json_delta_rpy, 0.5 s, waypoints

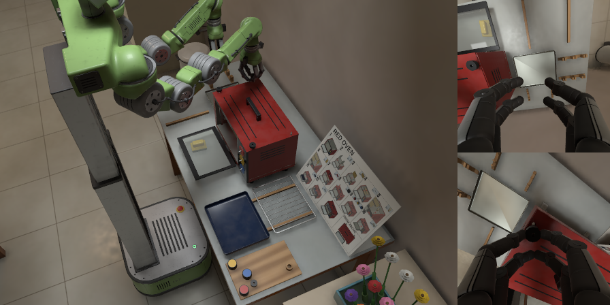R 595 140 283, 0 0 -100, 55 -83 0, 19, tips 19 -18 146, 18 17 146, -18 7 142, -18 -6 142. L 499 305 338, 0 0 -100, 17 99 0, 34, tips 19 25 146, 18 -25 147, -18 -25 146, -18 25 146. Base. Camera 30 -1133 1442, 21 60 -77, 93 -37 -5

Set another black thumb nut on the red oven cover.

{"right": {"position": {"x": 6.0, "y": 4.0, "z": -11.6}, "rotation": {"roll": -0.3, "pitch": -0.4, "yaw": 0.0}, "grip": 0.03, "thumb": {"thumb_x": -0.1, "thumb_y": 11.2, "thumb_z": -4.5}, "index": {"index_x": 0.0, "index_y": -17.0, "index_z": -6.3}, "middle": {"middle_x": 0.0, "middle_y": -4.0, "middle_z": -2.1}, "ring": {"ring_x": 0.0, "ring_y": 4.6, "ring_z": -1.9}}, "left": {"position": {"x": 0.1, "y": 0.1, "z": -0.1}, "thumb": {"thumb_x": 0.0, "thumb_y": 0.6, "thumb_z": 0.0}, "index": {"index_x": 0.0, "index_y": -0.1, "index_z": 0.0}, "middle": {"middle_x": 0.0, "middle_y": -1.1, "middle_z": -0.1}, "ring": {"ring_x": 0.0, "ring_y": 0.7, "ring_z": -0.1}}, "base": {"forward": -0.1, "left": -0.1, "turn_left": 0.0}}
